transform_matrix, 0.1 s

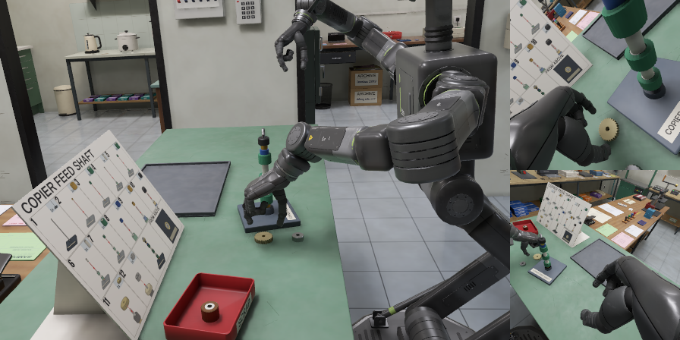R 376 -193 337, -17 39 -91, 92 40 0, 26, tips 15 18 124, 15 75 125, 6 44 74, -10 40 66, -21 39 59. L 449 244 52, 0 0 -100, -99 13 0, 36, tips 15 -12 124, 15 -82 125, 6 -43 74, -10 -40 66, -21 -39 59. Base. Camera 364 1199 540, 10 -93 -35, -99 -8 -6
right matrix: -0.359 0.918 -0.168 0.376 0.833 0.396 0.386 -0.193 0.421 -0.001 -0.907 0.337; gripper: 0.026; thumb: 0.015 0.018 0.124; index: 0.015 0.075 0.125; middle: 0.006 0.044 0.074; ring: -0.010 0.040 0.066; little: -0.021 0.039 0.059
left matrix: -0.134 -0.991 0.000 0.449 -0.991 0.134 -0.003 0.244 0.003 -0.001 -1.000 0.052; gripper: 0.036; thumb: 0.015 -0.012 0.124; index: 0.015 -0.082 0.125; middle: 0.006 -0.043 0.074; ring: -0.010 -0.040 0.066; little: -0.021 -0.039 0.059
base: 0.000 0.000 0.000

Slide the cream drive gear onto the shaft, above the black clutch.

right matrix: -0.359 0.918 -0.169 0.376 0.833 0.396 0.385 -0.194 0.421 -0.003 -0.907 0.337; thumb: 0.016 0.018 0.124; ring: -0.010 0.040 0.065; little: -0.021 0.040 0.059
left matrix: -0.133 -0.991 0.004 0.449 -0.991 0.133 -0.004 0.244 0.003 -0.004 -1.000 0.046; thumb: 0.015 -0.011 0.124
